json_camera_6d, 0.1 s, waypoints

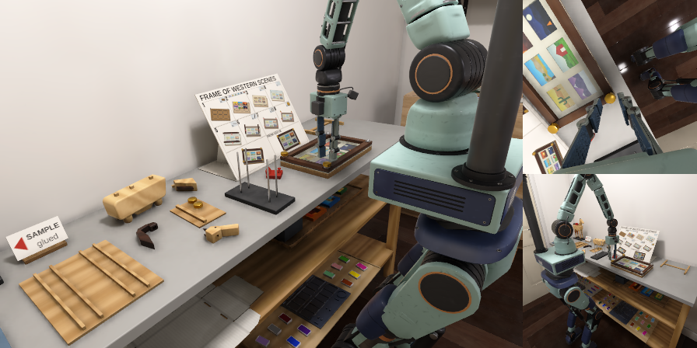R 202 -66 1068, 6 91 41, 56 31 -77, 37. Base. Camera 477, -6 -91 -41
{"arm": {"position": [0.202, -0.066, 1.068], "rotation": [0.829, -0.277, 0.486, 0.556, 0.312, -0.771], "gripper": 0.037}, "base": [0.000, 0.000, 0.000]}

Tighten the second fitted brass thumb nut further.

{"arm": {"position": [0.203, -0.050, 1.075], "rotation": [0.826, -0.279, 0.490, 0.560, 0.307, -0.769], "gripper": 0.037}, "base": [0.000, 0.000, 0.000]}
